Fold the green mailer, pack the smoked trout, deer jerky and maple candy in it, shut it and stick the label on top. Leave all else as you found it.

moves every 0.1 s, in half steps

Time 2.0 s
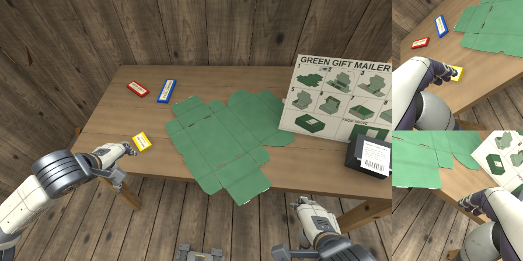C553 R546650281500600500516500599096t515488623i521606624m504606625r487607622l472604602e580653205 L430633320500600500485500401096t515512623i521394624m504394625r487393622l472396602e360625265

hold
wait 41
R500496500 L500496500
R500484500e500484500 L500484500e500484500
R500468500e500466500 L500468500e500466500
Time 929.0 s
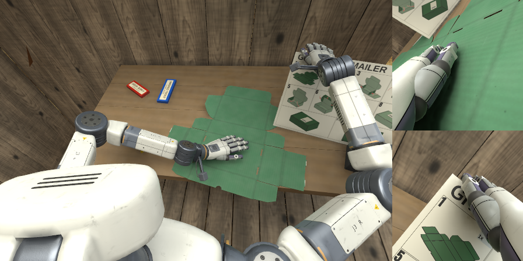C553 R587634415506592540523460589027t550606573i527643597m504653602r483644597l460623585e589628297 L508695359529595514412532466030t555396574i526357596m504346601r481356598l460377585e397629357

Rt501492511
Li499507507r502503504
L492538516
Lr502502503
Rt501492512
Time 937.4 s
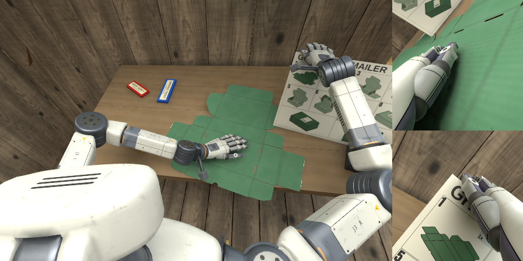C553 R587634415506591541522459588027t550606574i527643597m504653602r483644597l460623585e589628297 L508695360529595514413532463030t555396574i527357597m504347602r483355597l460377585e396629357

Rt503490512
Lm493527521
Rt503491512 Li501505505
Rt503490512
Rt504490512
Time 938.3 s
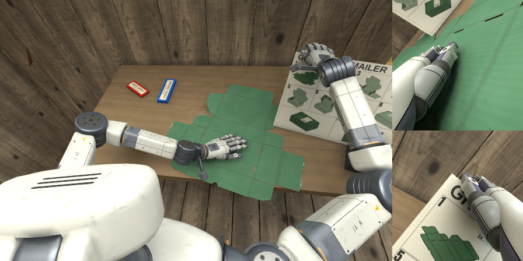C553 R588634414506591541523459588027t551606574i527643597m504653602r483644597l460623585e590628297 L508695360529595514413532463030t555396574i527357597m504347602r482355598l460377585e396629357

hold
Rt505488512 Lr500501502
Rt505489512
Lm494527521r500501500
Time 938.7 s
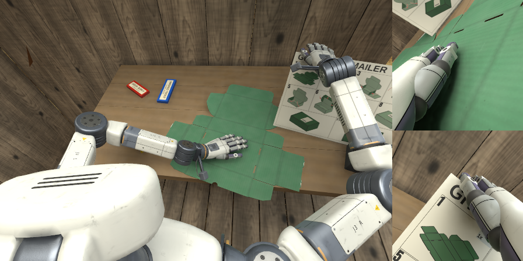C553 R588634414505591541523459588028t552605573i527643597m504653602r483644597l460623585e590628297 L508695360529595514413532463030t555396574i527357597m504347602r482355598l460377585e396629357

hold
Rt503491511
Rt502491511 Lr500501501
Li502504505r500502502
Rt501492511
Lr500502503
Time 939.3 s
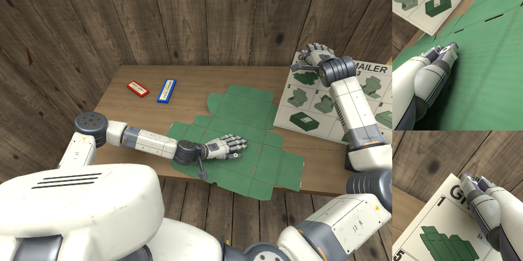C553 R588634414505591540523459588028t552605573i527643597m504653602r483644597l460623585e590628297 L508695360529595514413532463030t555396574i527356597m504347602r482356597l460377585e396629357

Rt501492511 Li502503504r500502503
Rt500492511 Li502503503r500502502
Li502504504r500501501
Rt500493511
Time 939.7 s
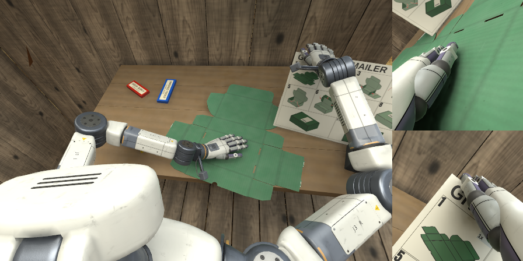C553 R588634414505591541523459588027t550606573i527643597m504653602r483644597l460623585e590628297 L508695360529595514413532463030t555396574i527356597m504346602r482355597l460377585e396629357

hold
Rt500493511 Li502505504
Rt500492511
Lm495527522
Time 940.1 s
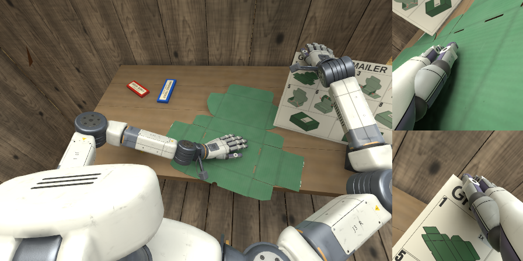C553 R587634414506591541522459588027t549607574i527643597m504653602r483644597l460623585e590628297 L508695360529595514413532463030t555396574i527357596m504346602r482355597l460377585e396629357

Rt502491511 Li501505505
Rt502491512
hold
Lm495527521
Lr500502502
Rt502490513
Rt503490513 Lm495528521
Lr500501502
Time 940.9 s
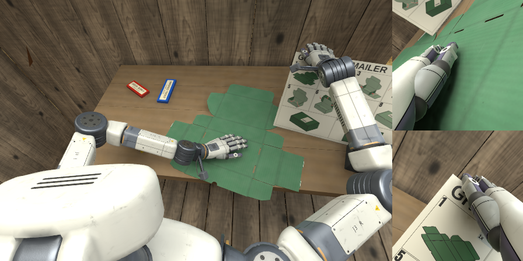C553 R587634414506591541522459588027t550606574i527643597m504653602r483644597l460623585e590628297 L508695360529595514413532463029t555396574i527357596m504347602r482355597l460377585e396629357

Rt504489513 Li501505506
hold
Rt505488512 Lr500500501
Rt506488512 Li501504505r500501501
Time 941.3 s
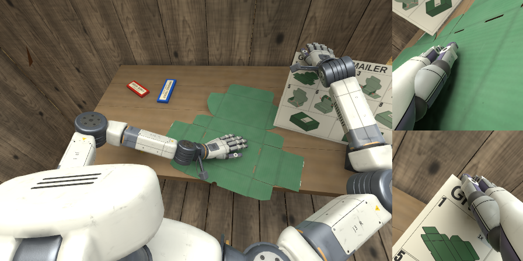C553 R588634414506591541522459588028t550605574i527643597m504653602r483644597l460623585e590628297 L508695360529595514413532463029t555396574i527357597m504347602r482355598l460377585e396629357

Rt505489513 Lm495527521r500501501
Rt503490512
Rt502491512
Rt503490511 Li501504504
Li501503504
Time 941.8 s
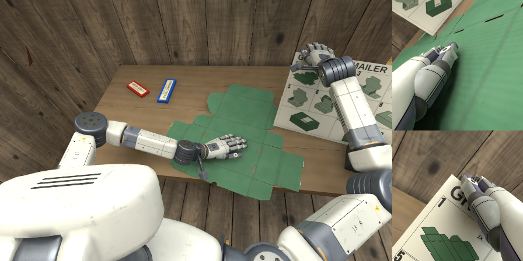C553 R588633414505591541523459588028t551605575i527643597m504653602r483644597l460623585e590628297 L508695360529595515413532463029t555396574i527357597m504347602r482355598l460377585e396629357

Lr500500499
Rt503491512 Li502503503r500500499
Rt502491512 Li501507507r500500499
Li501507507m495526521r500500498
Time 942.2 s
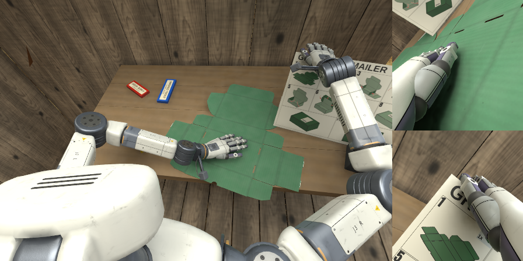C553 R588634414505591541523459588028t551606574i527643597m504653602r483644597l460623585e590628297 L508695360529595515413533463029t555396574i527357598m504347602r482356599l460377585e396629357

Rt504490511 Li501503502r500500498
Lr500499496
Li502502501r500498495
Li502502501r500498495
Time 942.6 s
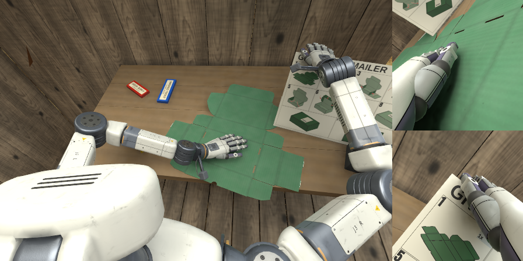C553 R588634414506591541523459588027t551606573i527643597m504653602r483644597l460623585e590628297 L508695360529595514413533463029t555396574i527357598m504347602r482355597l460377585e396629357

Rt503491512 Li502502501m496525520r500499500
Li502502501
Li501503500r500502504
Rt505489512 Li501502500r500501502
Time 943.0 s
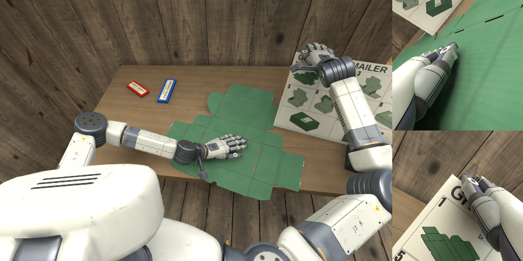C553 R588634414505591541523459588027t551606574i527643597m504653602r483644597l460623585e590628297 L508695360529595514413532463030t555396574i527357597m504347602r482354596l460377585e396629357

Lr500501501
Rt507488512 Li501500499
Rt506489512 Li501499498
Li501499498
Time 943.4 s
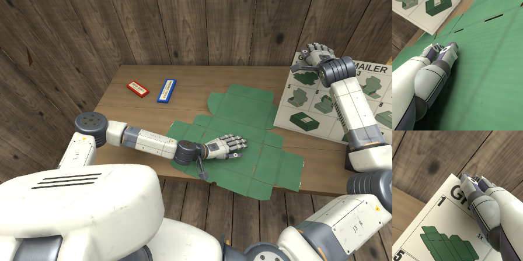C553 R588634414505591541523459588028t552605573i527643597m504653602r483644597l460623585e590628297 L508696360529595514413532463031t555396574i528356594m504346601r482354596l460377585e396629357

Li500502503m496527521
Rt504489513 Li499500501
Li499501503m496528522r500502502
Li499501503
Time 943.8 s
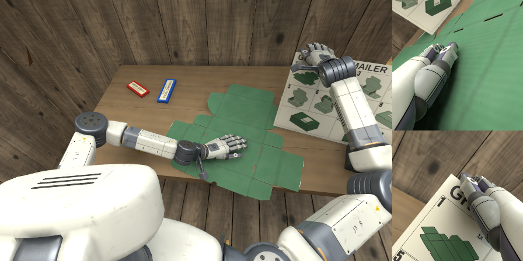C553 R588634414505591541523459588028t552605574i527643597m504653602r483644597l460623585e590628297 L508696360529595514413532463031t555396574i528355595m504346600r482354596l460377585e396629357

Rt505488512
Li499502503r500502503
Lm496529523
Rt506489511
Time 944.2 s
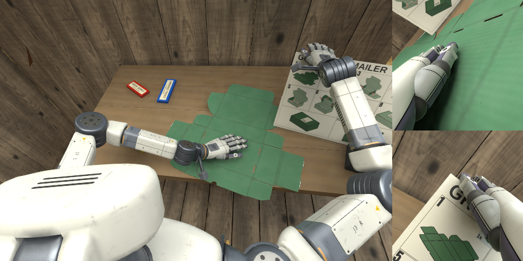C553 R588634414505591541523459588029t553605574i527643597m504653602r483644597l460623585e590628297 L508696360529595514413532463031t555396574i527355595m504346601r482354597l460377585e396629357

Rt504490511 Lr501502502
Rt504491511
Rt503491511 Li499503503m497529523
Rt502492510 Lr501503503
Rt500492511 Li499503504
Rt502492510
Li499503504
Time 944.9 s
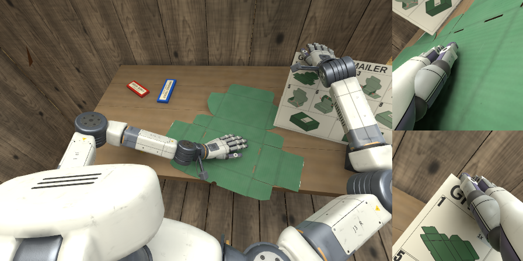C553 R588634414505591541523459588028t552605573i527643597m504653602r483644597l460623585e590628297 L508695360529595515413532463030t555396574i527356596m504346601r482355597l460377585e396629357

Rt502492510
Rt501492510 Li499504504r501503503
hold
Rt502493511 Li499503503r501503504
Lr500502503
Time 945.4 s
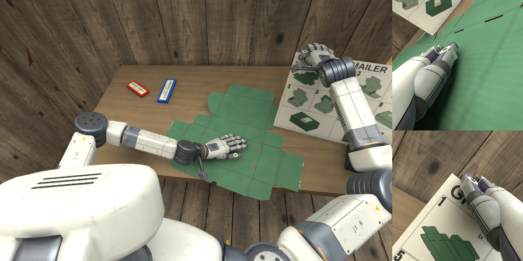C553 R588634414505591541523459588027t551606573i527643597m504653602r483644597l460623585e590628297 L508695360529595515413532463030t555396574i527356596m504346602r482355598l460377585e396629357

Rt499493511
Rt500492511 Lm498528522
hold
Rt503491512 Li499504504
Rt503491513
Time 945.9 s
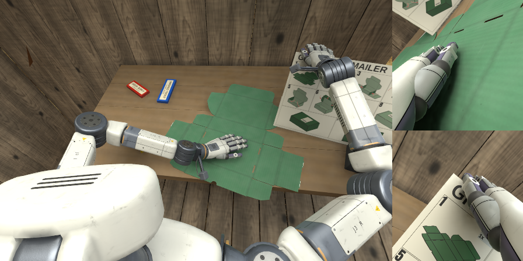C553 R587634414506591541522459588026t549607572i527643597m504653602r483644597l460623585e590628297 L508695360529595515413532463030t555396574i527356596m504346602r482355598l460377585e396629357

Rt502490513
Lm498527522r501502503
Rt502490513
Rt504490512 Lr501503503
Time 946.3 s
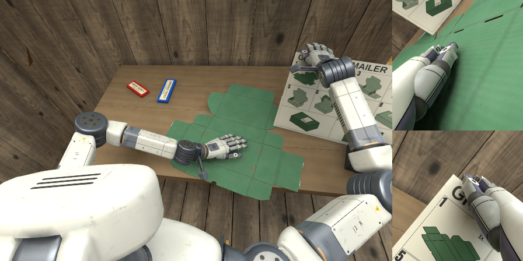C553 R587634414506591541522459588027t548606574i527643597m504653602r483644597l460623585e590628297 L508695360529595515413532463030t555396574i527356596m504346601r482355598l460377585e396629357

Lr501506506
Rt504490512 Li498504505m498528522r501505504
Lr500502501
hold
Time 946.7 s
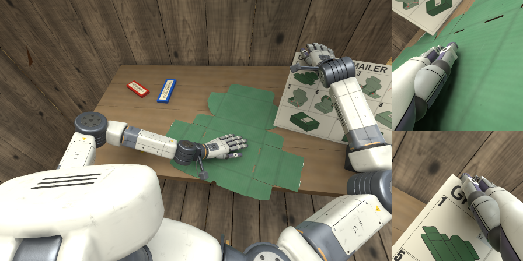C553 R588634414506591541522459588027t551606574i527643597m504653602r483644597l460623585e590628297 L508695360529595515413532463030t555396574i527356597m504347602r483356598l460377585e396629357

Rt501490513
Rt502490513 Li499504504
Lr500501502
hold
Rt504489512 Lm498528521
hold
